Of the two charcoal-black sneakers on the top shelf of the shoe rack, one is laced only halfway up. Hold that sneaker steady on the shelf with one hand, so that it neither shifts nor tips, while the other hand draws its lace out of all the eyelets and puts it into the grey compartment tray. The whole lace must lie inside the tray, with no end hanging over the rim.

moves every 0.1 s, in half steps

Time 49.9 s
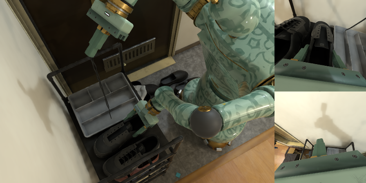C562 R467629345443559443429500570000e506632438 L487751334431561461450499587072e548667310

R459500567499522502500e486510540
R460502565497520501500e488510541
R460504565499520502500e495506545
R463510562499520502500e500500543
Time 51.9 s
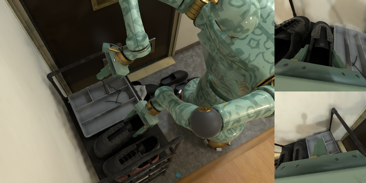C562 R460703369428567480466492594000e492654452 L487751334431561461450499587072e548667310

R448586473506500492500
R450584474506500492500
R457584478506500492500
R466584483506500492500
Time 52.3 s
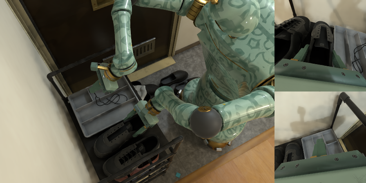C562 R451720364432572483466490594000e488665445 L487751334431561461450499587072e548667310

R486582493507500490500
R507582504507500490500
R521582511506500489500e496534491
R528584515506502488500e497532494
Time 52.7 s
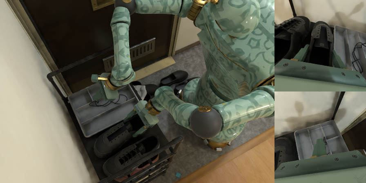C562 R452740365439578488466488593000e486674441 L487751334431561461450499587072e548667310

R530580516506502488500e497534494
R528572515506502489500e497536492
R521556511505502491500e498528499
R514536507504500493500e499518497
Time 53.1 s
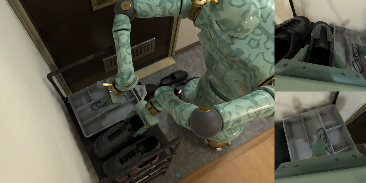C562 R458754368445583492467486593000e485681440 L487751334431561461450499587072e548667310

R507518504e500508496
Re501502498
hold
hold
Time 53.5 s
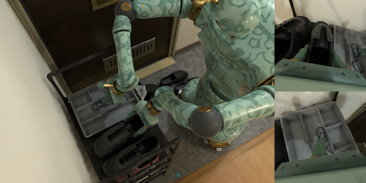C562 R458755368445583493466486593000e486682440 L487751334431561461450499587072e548667310

R499514497509500505500 L501508498
R501528494516500508522 L501502498499500497518
R501520494512500506500
L500500500501500498500
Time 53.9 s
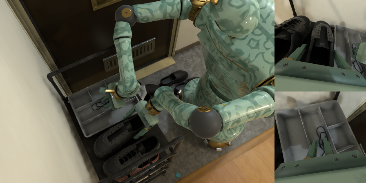C562 R458759367442581499467477592022e486683434 L487751334432562461450500587090e548667310

hold
R502498501 L502498501
R504486502 L512490506
R504468502 L523478512
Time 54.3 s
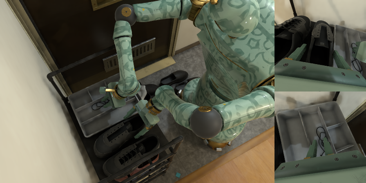C562 R459757367442582499467477592022e486682434 L488750335432562461450500587090e549666310

R505448503 L537464519e506462514
R507436504 L548454525
R508426506 L552442529
R510422507 L551434528
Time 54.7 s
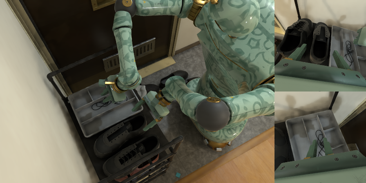C562 R460742369442581499467477592022e487674437 L498739340432562461450499587090e551656312

R512420508 L543442522
R512422511 L530456516
R509438509 L516476508
R506454505498500499500
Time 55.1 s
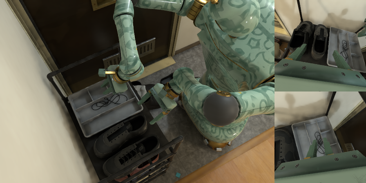C562 R462727370442581499467477592022e488664441 L504731343432562461450500587090e555648313

R504476502
R502492501
hold
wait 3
R504498502
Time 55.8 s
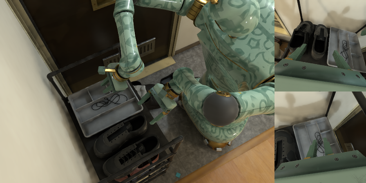C562 R462725371442582498467478592022e489662442 L504731343432562461450500587090e555648313

R504496502
hold
hold
hold
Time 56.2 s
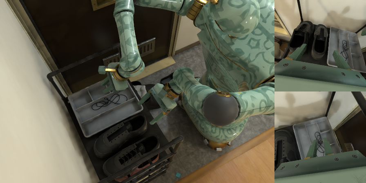C562 R463725371442582498467478592022e489662442 L504731343432562461450500587090e555648313

hold
hold
hold
hold
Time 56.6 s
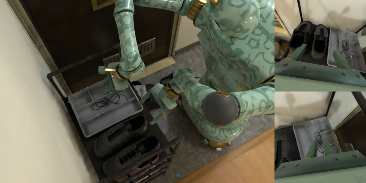C562 R463725371442582498467478592022e489662442 L504731343432562461450500587090e555648313

hold
hold
hold
hold
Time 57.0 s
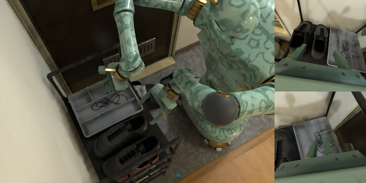C562 R463725371442582498467478592022e489662442 L504731343432562461450500587090e555648313

done
